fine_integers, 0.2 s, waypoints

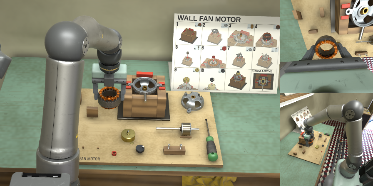R 478 -114 152, 0 0 -100, 1 -100 0, 78. Base. Camera -701 -164 1191, 76 -3 -65, -1 -100 4
47803,-11438,15154,-31386,-88,62,7767,0,0,0

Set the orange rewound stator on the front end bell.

50780,-14461,17154,-31347,-86,4,6760,-2,-11,0
